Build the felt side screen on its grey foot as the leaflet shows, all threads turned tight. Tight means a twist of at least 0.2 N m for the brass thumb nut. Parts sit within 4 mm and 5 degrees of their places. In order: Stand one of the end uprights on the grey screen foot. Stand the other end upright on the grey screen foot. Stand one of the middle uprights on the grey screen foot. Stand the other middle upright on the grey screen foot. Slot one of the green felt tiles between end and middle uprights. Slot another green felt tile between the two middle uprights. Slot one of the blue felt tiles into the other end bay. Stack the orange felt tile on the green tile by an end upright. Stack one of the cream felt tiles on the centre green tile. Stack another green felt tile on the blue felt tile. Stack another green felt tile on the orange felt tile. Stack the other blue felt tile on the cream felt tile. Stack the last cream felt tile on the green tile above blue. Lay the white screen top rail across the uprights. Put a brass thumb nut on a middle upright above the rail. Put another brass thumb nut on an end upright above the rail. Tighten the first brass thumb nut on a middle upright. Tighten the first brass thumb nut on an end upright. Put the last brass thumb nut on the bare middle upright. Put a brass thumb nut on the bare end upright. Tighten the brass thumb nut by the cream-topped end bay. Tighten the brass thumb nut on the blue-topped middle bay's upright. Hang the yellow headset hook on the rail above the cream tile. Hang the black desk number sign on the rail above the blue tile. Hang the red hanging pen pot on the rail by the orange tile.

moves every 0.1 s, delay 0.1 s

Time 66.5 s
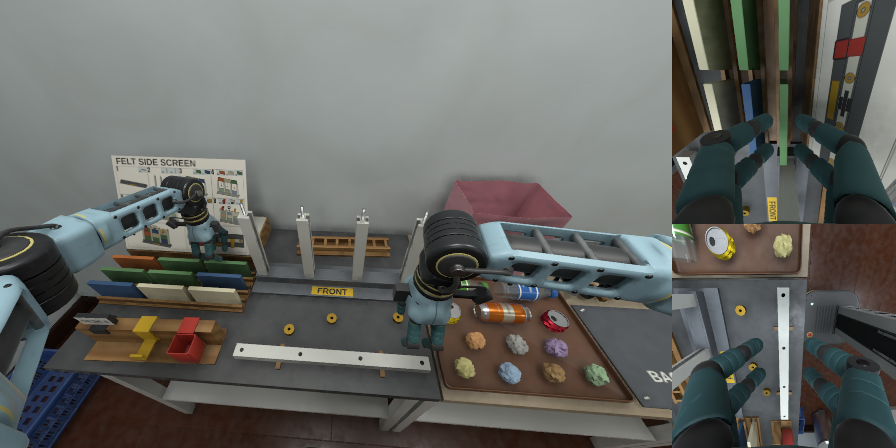C542 R537608298500600500495500400043t518471631i519529631m481529631r481471631e610551276 L410634363500600500506500600022t518519631i519481631m481481631r481519631e401560288 E504542

hold
L500498498
B500500499
L499498497 B500501498
L498499496500499500500 B500502496
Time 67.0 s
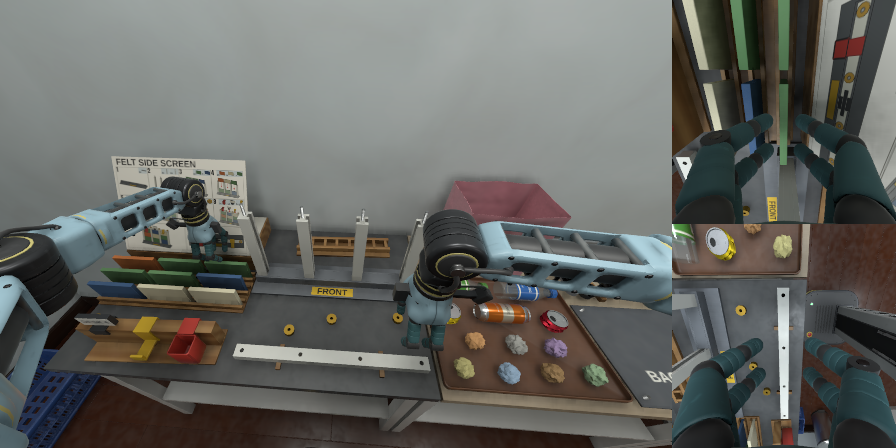C542 R537608298500600500495500400043t518471631i519529631m481529631r481471631e610551276 L410634362500600500506500600022t518519631i519481631m481481631r481519631e401560288 E504542

L497499494500498500500 B500503494
L495499493 B500504492
L494499491500498500500 B500505491
L493499490500497500500 B500506490
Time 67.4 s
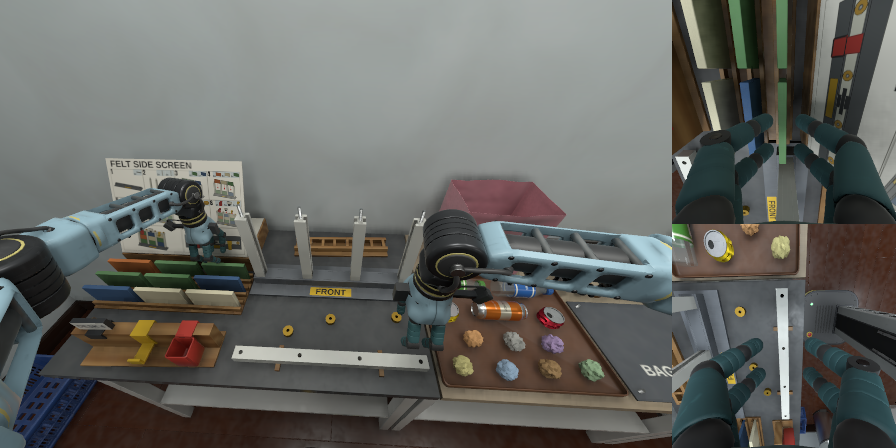C542 R537608298500600500495500400043t518471631i519529631m481529631r481471631e610551276 L408634361500600500504500600022t518519631i519481631m481481631r481519631e399560286 E504542

L493499488500497500500 B500506488
L492499487500496500500 B500507486
L491499486500496500500 B500508485
L490499485500496500500 B500508484
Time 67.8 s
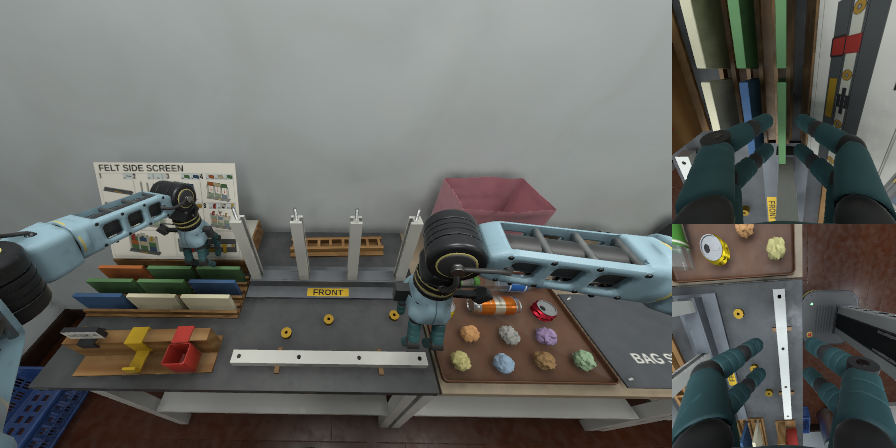C542 R537608298500600500495500400043t518471631i519529631m481529631r481471631e610551276 L406634357500600500500500600022t518519631i519481631m481481631r481519631e395559283 E504542

L489499483500496500500 B500508483
L490499482500495500500 B500509481
L490499481500495500500 B500510480
L489499480499495500500 B500511479
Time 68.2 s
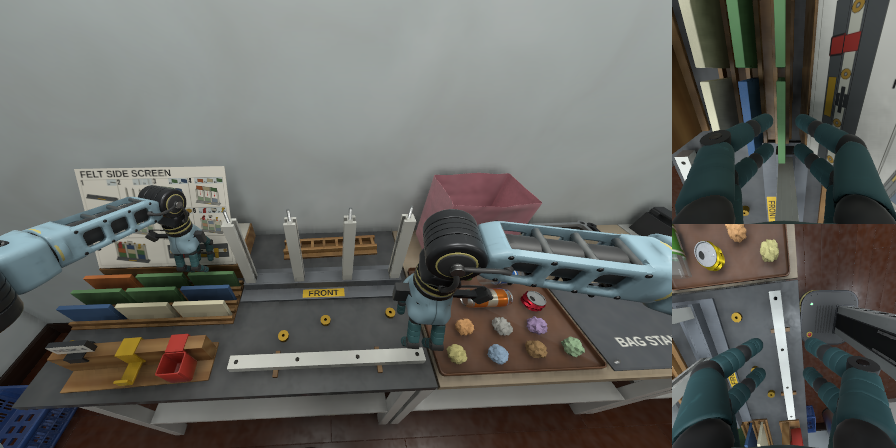C542 R537608298500600500495500400043t518471631i519529631m481529631r481471631e610551276 L402634352500600501494499600022t518519631i519481631m481481631r481519631e390559278 E504542

L488499479499494500500 B500511478
L488499478499494500500 B500512478
L488499477500494500500 B499512477
L489499476500494500500 B500512477
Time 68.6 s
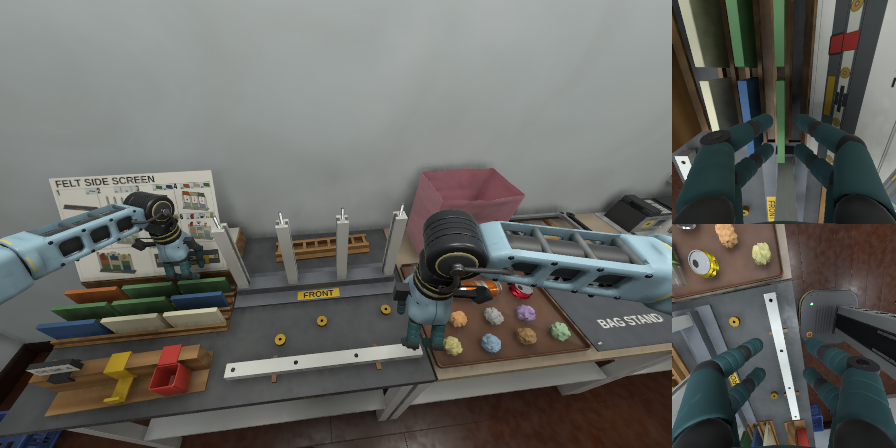C542 R537608298500600500495500400043t518471631i519529631m481529631r481471631e610551276 L398634345500600500488500599022t518519631i519481631m481481631r481519631e386558272 E504542

R501499498 L489499475500494500500 B500512476
L489499476500494500500 B500512476
L489500476500494500500 B500512476
L490499475500493500500 B500512476
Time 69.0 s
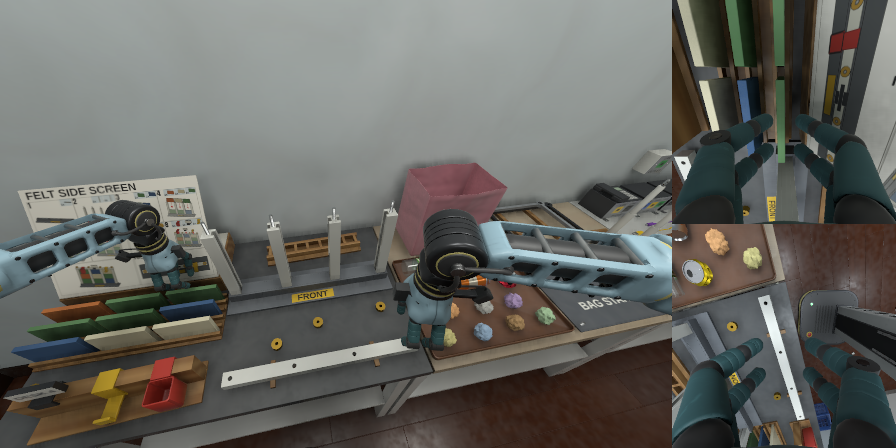C542 R537608298500600500495500400043t518471631i519529631m481529631r481471631e610551276 L394634337500600501481499598022t518519631i519481631m481481631r481519631e381557264 E504542

L491499474499493500500 B500512476
L491499474499493500500 B500512476
L491499475499494500500 B500512476
L492499476500494500500 B500512477
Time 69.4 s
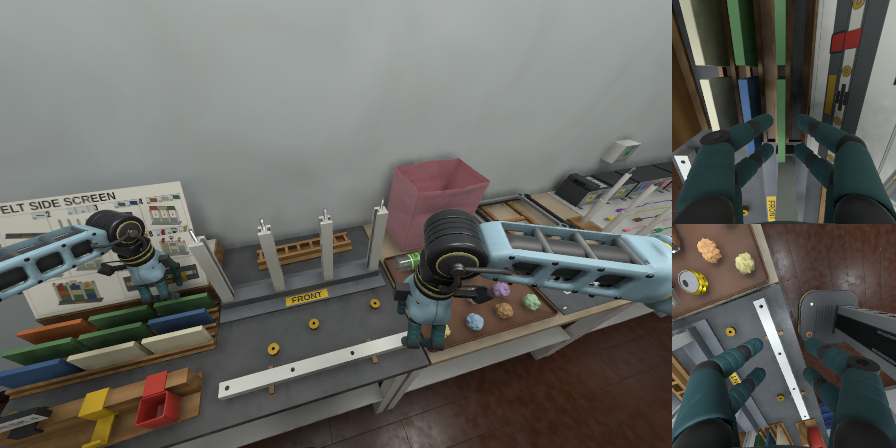C542 R537608298500600500495500400043t518471631i519529631m481529631r481471631e610551276 L391634329500600500473500596022t518519631i519481631m481481631r481519631e378556257 E504542

L493499476500494500500 B500512478
L494499476500495500500 B500511478
L494499477500495499500 B500510479
L495499478500495499500 B500510480
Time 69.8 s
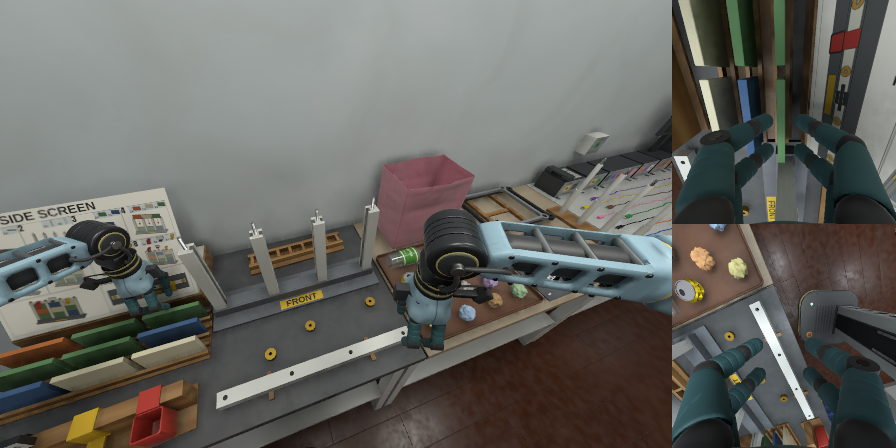C542 R537608299500600500495500400043t518471631i519529631m481529631r481471631e610551276 L389634321500600500467500594022t518519631i519481631m481481631r481519631e376555249 E504542

L496499479500495500500 B500510481
L496499480499495500500 B500509482
L496499481499495500500 B500508484
L497499482500496500500 B500508485
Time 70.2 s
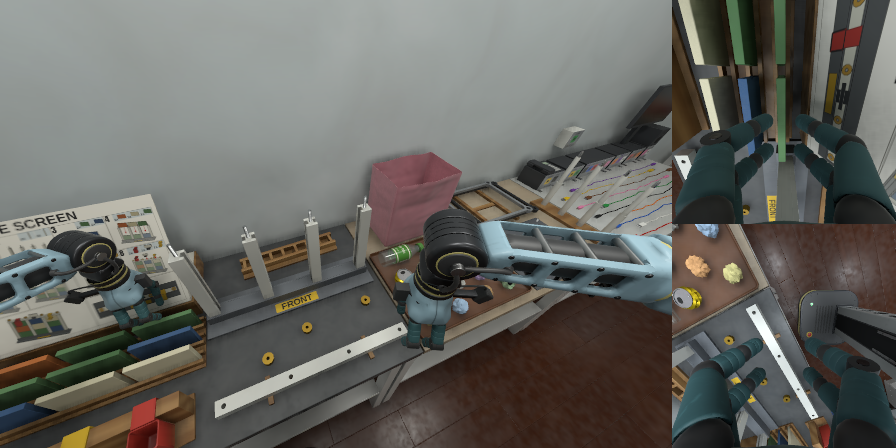C542 R537608299500600500495500400043t518471631i519529631m481529631r481471631e610551276 L387634315500600500461500592022t518519631i519481631m481481631r481519631e375554243 E504542

L498499484500496500500 B500507486
L498499485500497500500 B500506488
L498499487500497500500 B500505489
L499499489 B500505491
